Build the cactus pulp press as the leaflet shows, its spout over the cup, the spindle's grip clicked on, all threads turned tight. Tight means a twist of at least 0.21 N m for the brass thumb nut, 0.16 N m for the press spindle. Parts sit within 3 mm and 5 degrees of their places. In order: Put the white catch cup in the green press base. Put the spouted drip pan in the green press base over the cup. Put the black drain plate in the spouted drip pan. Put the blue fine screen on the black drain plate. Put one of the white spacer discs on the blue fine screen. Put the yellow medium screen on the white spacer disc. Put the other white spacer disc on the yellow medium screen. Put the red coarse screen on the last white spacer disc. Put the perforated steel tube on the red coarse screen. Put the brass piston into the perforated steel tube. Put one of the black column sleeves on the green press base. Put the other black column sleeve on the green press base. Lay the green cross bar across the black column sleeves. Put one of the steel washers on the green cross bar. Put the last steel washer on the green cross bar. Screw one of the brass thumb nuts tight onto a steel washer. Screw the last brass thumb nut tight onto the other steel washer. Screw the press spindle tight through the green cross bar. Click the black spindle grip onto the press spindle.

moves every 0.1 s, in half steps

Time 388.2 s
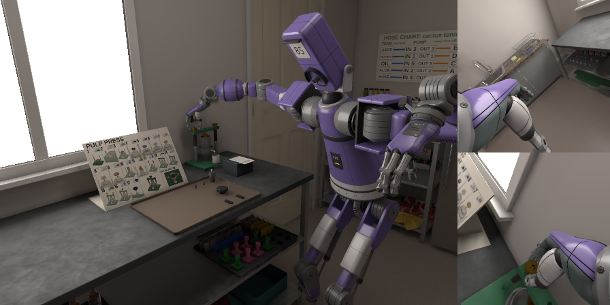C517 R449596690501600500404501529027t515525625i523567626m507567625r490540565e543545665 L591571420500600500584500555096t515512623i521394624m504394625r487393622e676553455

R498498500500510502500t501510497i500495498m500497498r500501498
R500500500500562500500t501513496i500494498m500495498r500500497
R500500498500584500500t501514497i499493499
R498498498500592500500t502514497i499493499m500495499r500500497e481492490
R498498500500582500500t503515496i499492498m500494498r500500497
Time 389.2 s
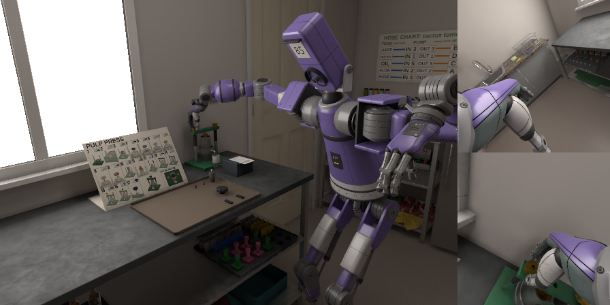C517 R449596690500600500437500577023t514527625i524565626m506564625r490541558e540543663 L591570420500600500584500555096t515512623i521394624m504394625r487393622e676553455

R498498500500516500500t504509498i499496499m500498500
R496498498500554500500t503508499r500501500
R494498501500584500500i499497499
R498500504500590500500t504507498m500499499r500500501
R502506504500582500500t504508498i500499499r500500502
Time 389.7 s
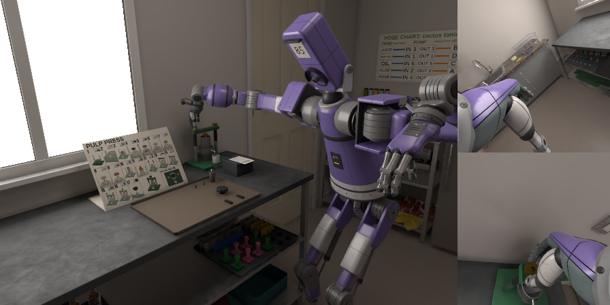C517 R448595690499600500481500598025t513524625i524564625m506564625r490542558e528559658 L591571420500600500584500555096t515512623i521394624m504394625r487393622e676553455

R502506500500572498500t503507498r500499503
R500502496502546498500t503510498r500499503
Rt504515497i499498500m500498500
Rt505521495i499493499m500493498r500501499
Rt506524493i498491498m500491497r500501498
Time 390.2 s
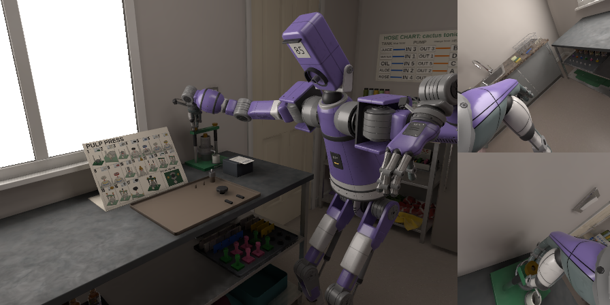C517 R448595690500600500515500599024t513526624i524565625m506565625r490541561e516566647 L591571420500600500584500555096t515512623i521394624m504394625r487393622e676553455

R500502502t504518495i499493498m500493497r500500498
Rt501505499i500498499m500498499r500499501
R500502502500492500500t500499500i500501500m500501500
R498500504500460500500t500498500i500502500m500502500e552478551
R498500504500426500500t500498500i500503500m500503500
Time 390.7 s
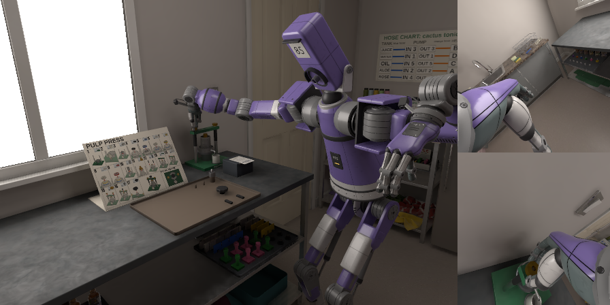C517 R448595690499600501503499600027t513524625i524566625m506566625r490541560e520565651 L591571420500600500584500555096t515512623i521394624m504394625r487393622e676553455

R500500500500406498500t500498500i500503500m500503500e602392576
R501498494498392498500i500503500m500503500e598380554
R506500495496392498500t500500499
R504500502496396500500m500502500r500500501
R502502504498404500500t502506500i500496500m500496500r500499506
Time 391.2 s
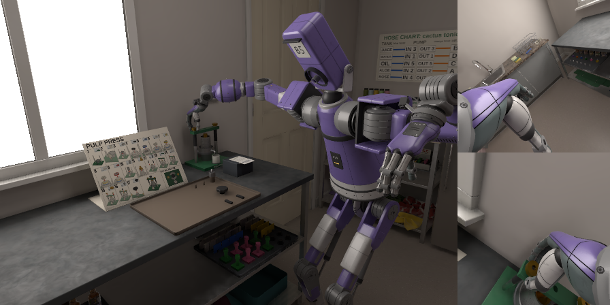C517 R448596689501600500423501564033t513522624i524569625m506570625r490541561e542543664 L591571420500600500584500555096t515512623i521394624m504394625r487393622e676553455

R500498504498408502500t502505500
R500498502498414502500i500496500r500500504
R498498500500452502500t500501500i500499500m500500499
R498500500500518502500t500508498i499497499m500497499r500501499
R500500500500566500500t500515496i499494498m500495498r500500497
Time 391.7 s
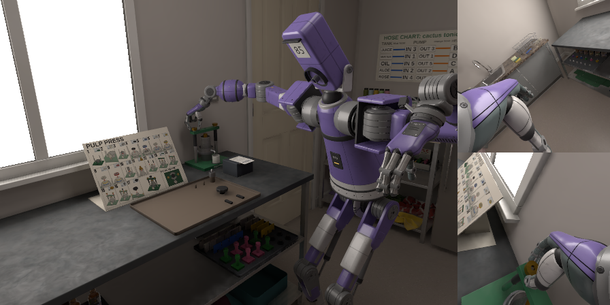C517 R448596690500600500402500522027t515525624i524566625m506566624r490540566e543545665 L591570420500600500584500555096t515512623i521394624m504394625r487393622e676553455

R500500500500586500500t501513497i499495499m500496499
R498500500500594500500t503513497i499494498m500495498r500500497
R498500500500578502500t504515497i499493498m499494498r500500497
R500498502500542502500t505517496i499493498m499493498
Rt505518495m499492497r500500497
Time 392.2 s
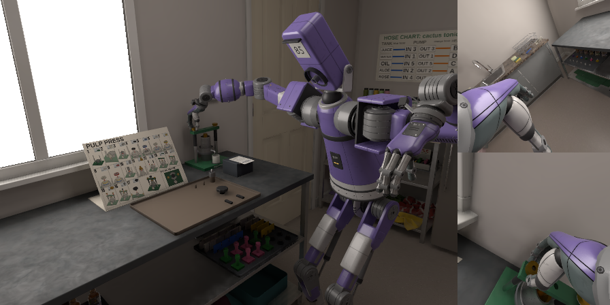C517 R448596690499600500435500576024t513527624i524564625m506566625r490540562e540542663 L591571420500600500584500555096t515512623i521394624m504394625r487393622e676553455

Rm500491497r500500497
R500500502t505520494i498492498m500489496
R500500502500518500500i498491498r500501497
R498498502500556500500
R498498502500582500500
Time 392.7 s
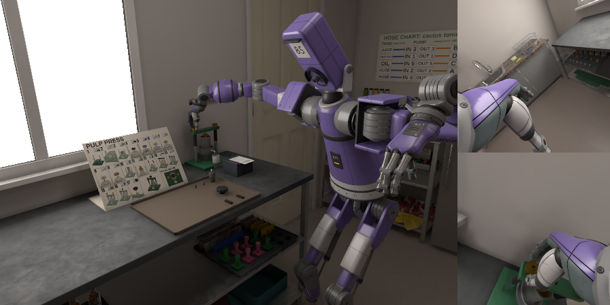C517 R448596690500600500452500588023t513527624i524564625m507566625r490541557e536546662 L591570420500600500584500555096t515512623i521394624m504394625r487393622e676553455

R500500504500584500500t506520494r500501499e419628454
R505502506500582500500t507519495i499494498m499490496
R504502502500574498500t508519496i499496499m499492497r500501499
R502502498500548498500t509518496i499496499r500501499
Rt509517496m500497499
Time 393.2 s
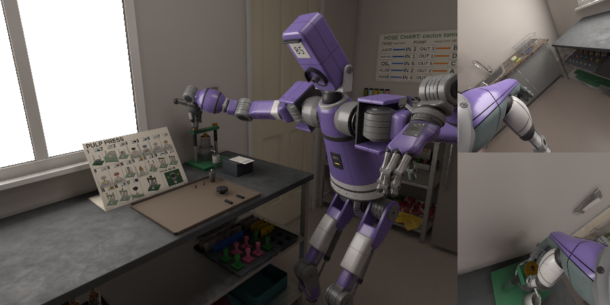C517 R449595690499600499514501599022t511526624i524564625m506563624r490543556e517566647 L591571420500600500584500555096t515512623i521394624m504394625r487393622e676553455

R498502500t509514496i499495498m500497499
Rt509512498i499496499m500498500
Rt507509498i499497499m500499499
R496502500500498500500t503503500i500499500m500499500
R496502500500492500500t500499500i500499500m500500499
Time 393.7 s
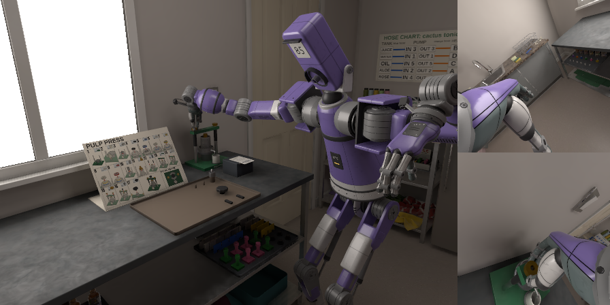C517 R449595690500600500515500599024t512526624i524565625m506564624r490543555e516566647 L591571420500600500584500555096t515512623i521394624m504394625r487393622e676553455

R494500503500462500500t500499500i500501500m500501500e543482544
R494500503502428500500t500498500i500502500m500502500
R498498500500406500500t500499500i500503500m500502500e605396582
R499496494498392498500t500499499i500504500m500504500
R506500497496392498500m500503500
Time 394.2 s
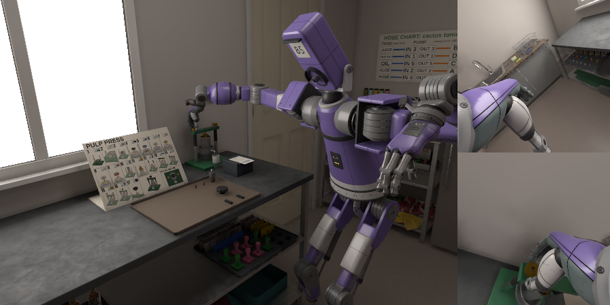C517 R448596690501600502445499583031t512521624i524568625m506567624r490543555e535549662 L591571420500600500584500555096t515512623i521394624m504394625r487393622e676553455

R504502498496396500500t500499499
R502500500496402502500t503505500i500496500m500498501r500497511
R500498502498408502500
R498498502498414502500m500497501
R498500500498444502500t501504500i499500499m500497500
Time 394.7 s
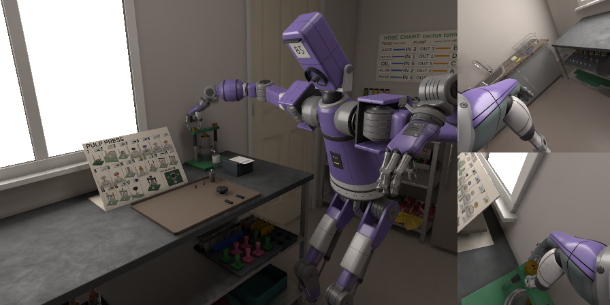C517 R448596690500600500401500516027t515525624i524566626m506566625r490540566e543545665 L591571420500600500584500555096t515512623i521394624m504394625r487393622e676553455

R498500500500510502500t501505499i499496499m500498499r500501500
R500500500500562500500t501513497i499494498m500496498r500500497
R500498498500586500500t501514497i499492499m500495498
R500498498500592500500t503514497r500500497e481492490
R500498502500582502500t503511497r500500497
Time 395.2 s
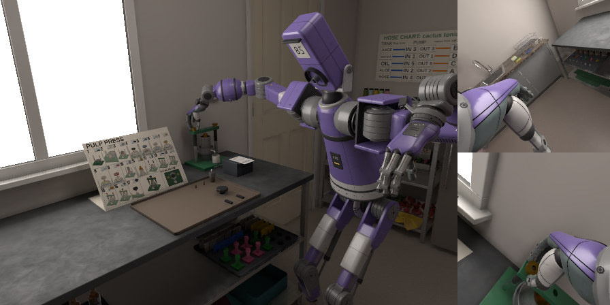C517 R448596690500600500427500568023t511527624i524565626m506566625r490540563e542542664 L591571420500600500584500555096t515512623i521394624m504394625r487393622e676553455

R500500504500548502500t505511497m500492497r500500497
Rt506513496i499492497r500500497
Rt506516496r500500497
Rt507518495i499492497m500495498
R498498498500514500500r500501497
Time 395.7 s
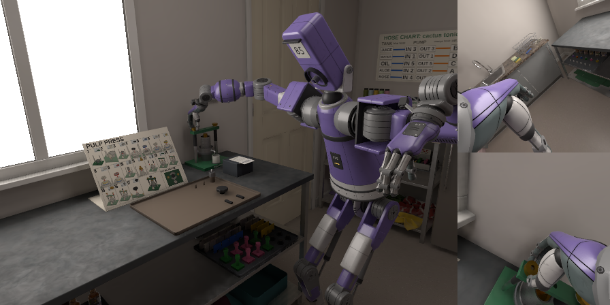C517 R449596690500600500437500578022t512527623i524564625m506563624r490540559e540543663 L591570420500600500584500555096t515512623i521394624m504394625r487393622e676553455

R496498498500552500500i498492498
R494498499500582500500
R498500500500588502500t510518495r500501499
R502502502498580502500t515518495i499494498
R502504500498576500500t517515497i499496499m499495498r500502499
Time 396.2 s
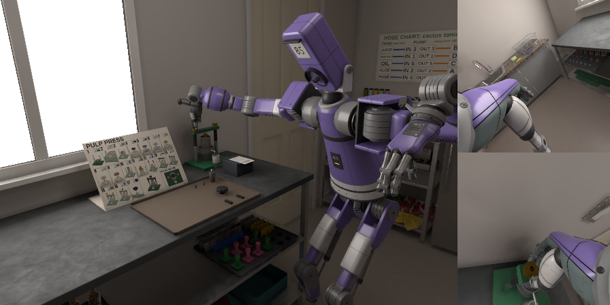C517 R449595691499600499500501600019t506528623i524563625m506560623r490542556e525563655 L591570420500600500584500555096t515512623i521394624m504394625r487393622e676553455

R495502494500550498500t517513497m499500500
R491500493502520498500t516511498i499497499m500503501
Rt510509499i499494499m500498501
Rt510508500
Rt507508500i499494499m500498500
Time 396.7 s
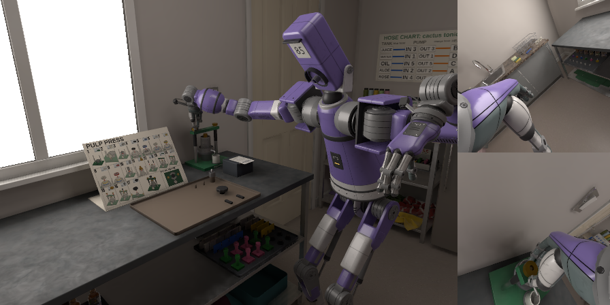C517 R449595690500600500515500599021t508528623i524565626m506562625r490543556e516566647 L591571420500600500584500555096t515512623i521394624m504394625r487393622e676553455

R494502499500498500500t501504499i500497499m500499499
R494504499500496500500t498501499i500500499m500501499
R494504499500494500500t498500498i500501499m500501499
R494502499500492500500t499499499i500502500m500502499
R496500502500466502500t500499500i500503500m500502500e543482544
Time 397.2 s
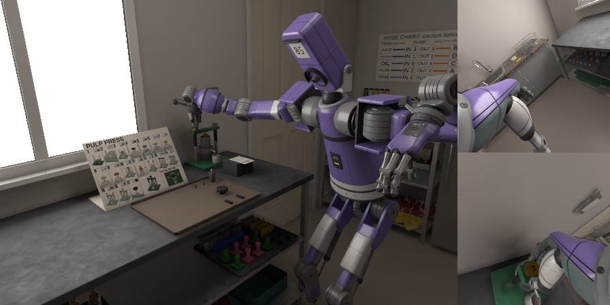C517 R448596690500600500510500600025t505526622i524566625m506565624r490543556e517566647 L591571420500600500584500555096t515512623i521394624m504394625r487393622e676553455

R496498502500432502500t500497500i500504500m500503500
R500498500500408500500m500502500e605394582
R500498496498396498500
R508500499496414498500t510500501i500496500m501498501r500497511
R504498500498454502500i500496500
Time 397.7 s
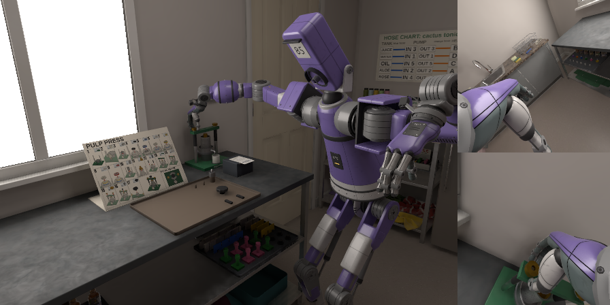C517 R449596690501600501439500579030t510522623i524568625m506566625r490541561e538545663 L591571420500600500584500555096t515512623i521394624m504394625r487393622e676553455

Rr500498509
Ri500496500m500496500
R500498500498500500500i500496500m500501500
Ri500496500
Rt500509499i499497499m500496499r500500499
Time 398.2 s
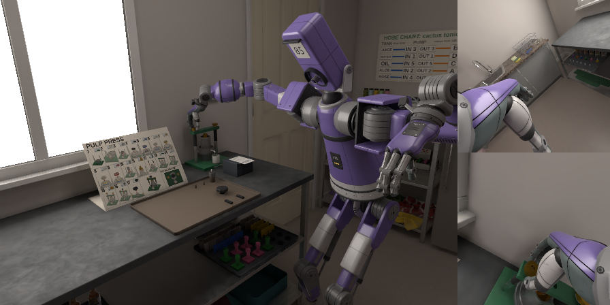C517 R448595690500600500437500578028t515522624i524565626m507566625r490540566e540543663 L591570420500600500584500555096t515512623i521394624m504394625r487393622e676553455

Rt502525493i498489496m499487495r500500497
Rt504538485i497482493m499481491
R500500500t503530489i498484494m499485493r500500497
Rt504530489i497483494m499484493r500500497
hold
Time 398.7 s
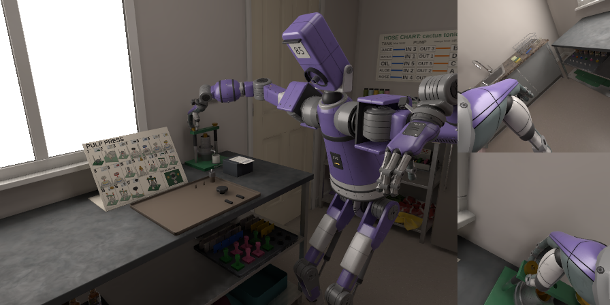C517 R448596690500600500437500577022t515526624i524564625m506563624r490541562e540543663 L591571420500600500584500555096t515512623i521394624m504394625r487393622e676553455

R498500500500514500500r500500497
R498500498500542500500t505533487i498482494m499484493r500500497
R498500498500566500500t506537484i498481493m499482492
R498498502500576500500t509541481i497479492m499479490r500501497
R502500504500578500500t513542479i496480491m499477488e420610448
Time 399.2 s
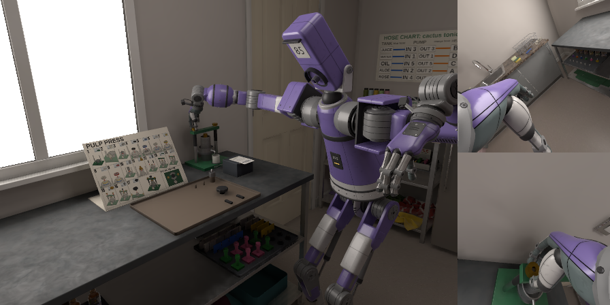C517 R448596690499600500478500598019t505527623i525559624m505563625r490541557e530555659 L591570420500600500584500555096t515512623i521394624m504394625r487393622e676553455

R504502504500580500500t518543479i495482492
R504500498500566498500t520543479r500501499
R501500494502534498500
Rt525542479m493477487r500501499
hold
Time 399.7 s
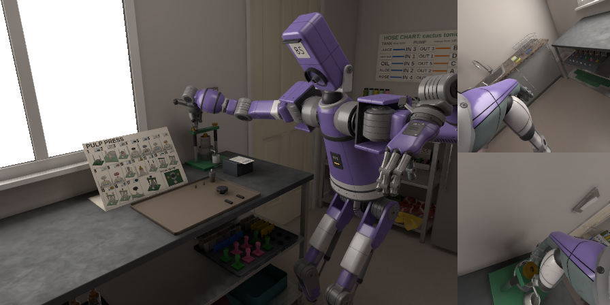C517 R450596691500600500515500599013t504532621i522561625m509558623r490543556e517565648 L591570420500600500584500555096t515512623i521394624m504394625r487393622e676553455

Rt526539480i497480491m494478488
Rt514523493i499488496m498491496
Rt499502500i501498500m501502501
R489500495500496502500t498499500i501500500m503504502
R489502495498494502500t499498500i500501500m502504501
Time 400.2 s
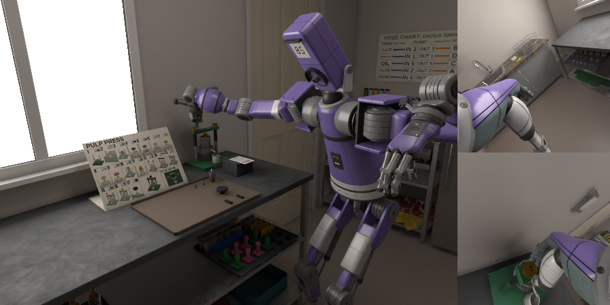C517 R449595691500600501514499599017t502530622i523563625m509561624r490543556e517566648 L591570420500600500584500555096t515512623i521394624m504394625r487393622e676553455

R490502497498476500500t500498499i500501499m502503500e523488524
R492500499500442500500t501497499i500501499m501502499e567456563
R494500499500412500500t506493501i500507500m500507500r500499504
R499498494500396500500t512494502i500506500m498508500r500498506
R501498494498404500500t514498503i501499501m496499502r500498510
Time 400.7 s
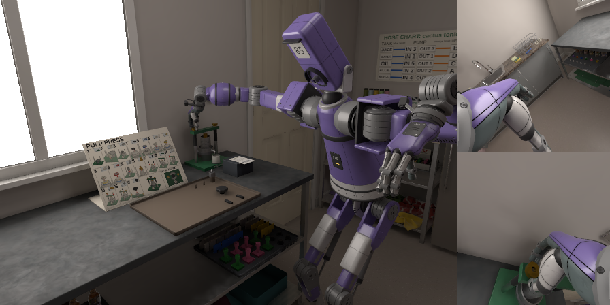C517 R448596690500600502451499587033t509522623i523570625m509570624r490541560e534551661 L591570420500600500584500555096t515512623i521394624m504394625r487393622e676553455

R504498498496442500500t509499502i501497500m497497501
Rt504500501i500496500
R498500500498496500500i500499500m499497500
R500500500500498500500t501519496i498491498m499491497r500500499
Rt503536487i498483494m499484492r500500497
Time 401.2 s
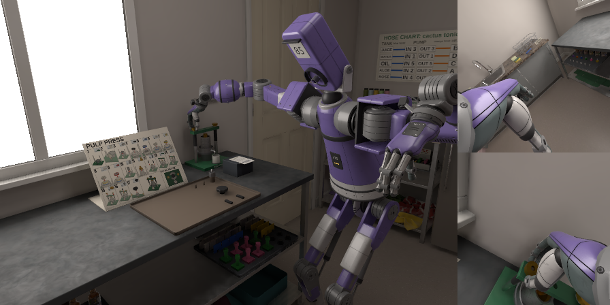C517 R448596690500600500437500577024t515526624i523565625m506564625r490540566e539544663 L591571420500600500584500555096t515512623i521394624m504394625r487393622e676553455

Rt505544479i497477491m499479489
Rt504536485i497480493m499483492r500500497
Rt504538483i496478492m499481492r500500497
Rt505541479i496476490m500480490
R500500500500508500500r500500497
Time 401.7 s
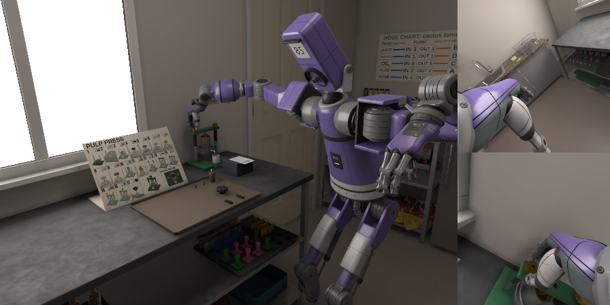C517 R449596690500600500437500578021t516527624i524564625m507563625r490540561e540544663 L591571420500600500584500555096t515512623i521394624m504394625r487393622e676553455

R498500500500534500500t506542479r500500497
R496500496500560500500t504542479
R496498496500572502500t505543479i495478491r500501497
R498500500500576502500e423602456
R500500502500580500500t514542479i496480492m494478489
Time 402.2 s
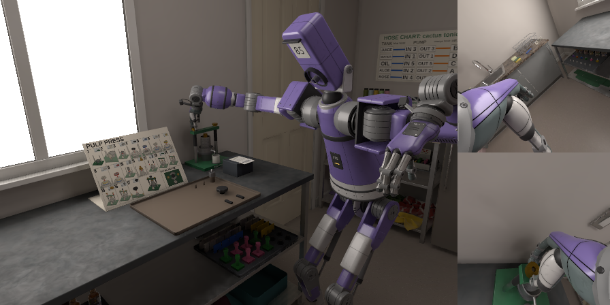C517 R448596690499600500489500599019t504528622i523561624m511564625r490541557e528558658 L591570420500600500584500555096t515512623i521394624m504394625r487393622e676553455

R502500500500572498500t518543479m494478489r500501499
R504500496502544498500t523542479i497482492m494477488
Rt526542479r500502499
Rt528541479m495476487
Ri497480491m503483491
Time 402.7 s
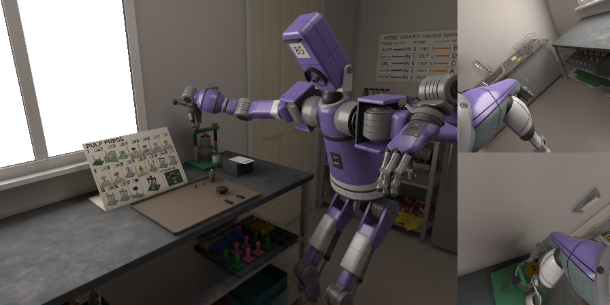C517 R449596690500600501514499599017t504530622i524563625m504560624r490543555e517565647 L591570420500600500584500555096t515512623i521394624m504394625r487393622e676553455

Rt526541478i496477490m503485493
Rt513539482i497480492m500485492
Rt504520494i497490497m500494497
R490500499498498502500t498500500i501500500m501502501
R490500497498496502500t502496501i500501500m499503501
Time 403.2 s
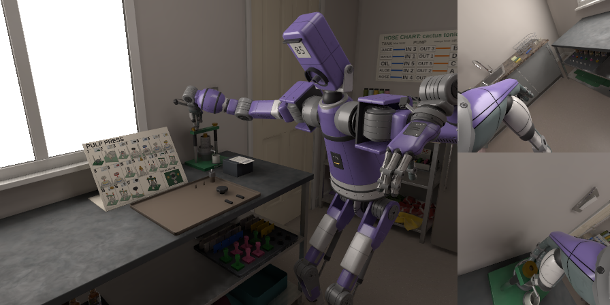C517 R449595690500600500514500599016t503530622i524564625m506559623r490544555e517565648 L591570420500600500584500555096t515512623i521394624m504394625r487393622e676553455

R492500497500494500500t503496501i500502500m500503501
R492500499500472500500t503497500i500502500m500502500e536482533
R494500501500436502500t502497500i500503500m500503499e578450572
R496500500500408500500t507494501i500506500m500506500r500498504
R500500496498394498500t510496501i500504500m501508500r500497506e599392558
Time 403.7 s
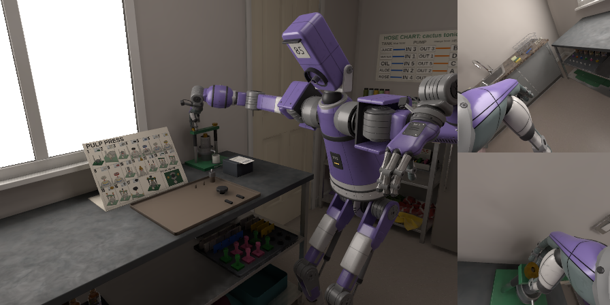C517 R448596690501600502465499594031t508522623i524570625m506566624r490542557e530556659 L591570420500600500584500555096t515512623i521394624m504394625r487393622e676553455

R501498494496406500500t512497501m501507501r500498507
R504500498496448502500t506500501m501503501r500499506
Rt502502501m500500501r500499505
hold
R500498500500500500500t499504500i500496500m500497500
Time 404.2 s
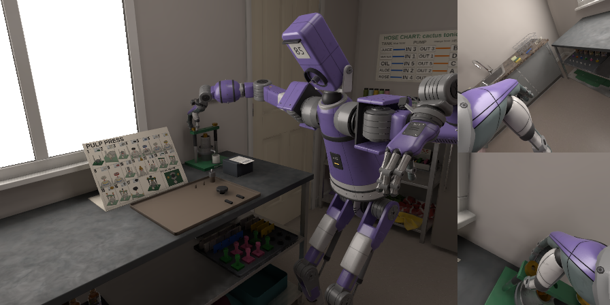C517 R448596690500600500437500577033t516522624i524571625m506571625r490540566e540544663 L591571420500600500584500555096t515512623i521394624m504394625r487393622e676553455

R500498500t499505500m500495500
Rt499505500i500495500m500495500
Rt500504500i500495500m500495500
Rt500504499i500498499m500498499
Rt502522493i498490497m499490496r500501498
Rt504538484i497483494m499483492r500500497
Rt506545478i497478492m499479490
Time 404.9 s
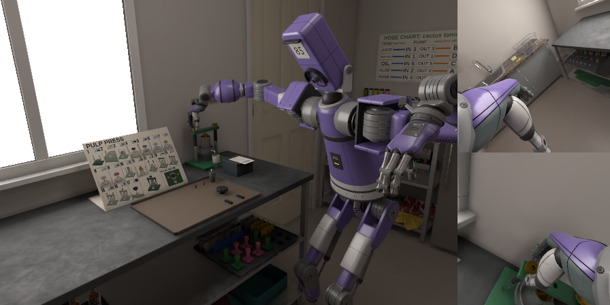C517 R448596690500600500437500577023t515527624i523566625m506565625r490540564e540545663 L591571420500600500584500555096t515512623i521394624m504394625r487393622e676553455

Rt506543478r500500497
Rt506544478i497477491m499479490r500500497
R498500502500512500500
R498500502500540500500r500500497
R498500502500564500500
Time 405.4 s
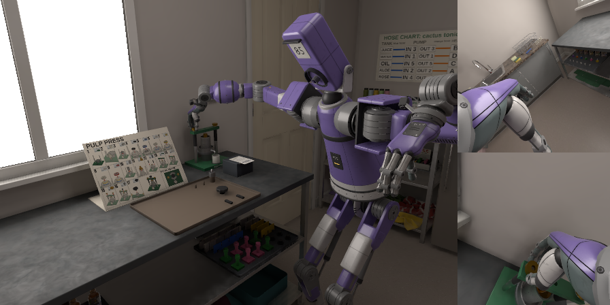C517 R448596690500600500447500585020t513528624i525564625m503562624r490540560e537547663 L591571420500600500584500555096t515512623i521394624m504394625r487393622e676553455

R498500504500574500500
R500500504500578500500t512544477m502482491r500501498e418596450
R502502504500580500500
R502500500500568500500
R504500498502538498500t521544477i496483493m500480490r500501499
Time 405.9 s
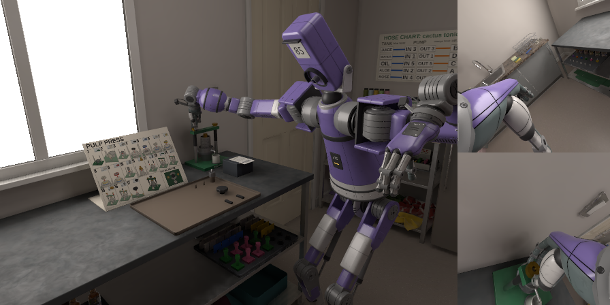C517 R448596690499600499509501600017t501530622i525560624m506564624r490541557e519565650 L591571420500600500584500555096t515512623i521394624m504394625r487393622e676553455

R504500498502514498500t524543478
Rt526542478m499478489r500501499
hold
Rt518528491i497489496m497486495
Rt502505499i499497499m496497499
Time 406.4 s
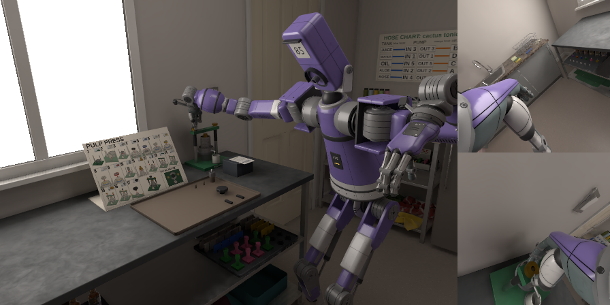C517 R448596690500600500514500599017t503530622i525561624m512564624r490542556e517565648 L591570420500600500584500555096t515512623i521394624m504394625r487393622e676553455

Rt498500499i500500499m497501500
Rt499499500i500501500m499501500
Rt500499500i500501500m500502500
Rt501498500i500502500m500502500
Rt505491501i500508500m499507500r500499503
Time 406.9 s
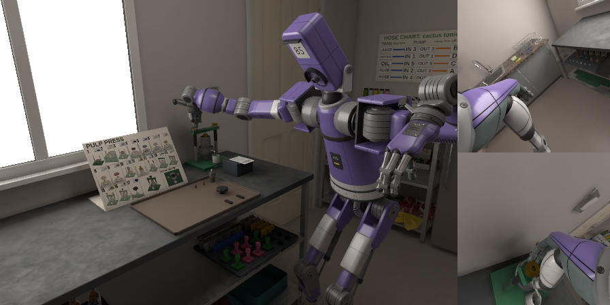C517 R448596690500600500515500599024t501528622i526565624m509568625r490542556e516565647 L591571420500600500584500555096t515512623i521394624m504394625r487393622e676553455

Rt509491502i500512501m499510500r500499505
Rt511493502i498512501m498507500r500499505
Rt509498501i498504500m498501500r500499506
R500492500i498499500m499497500r500499505
R500474500t503500500
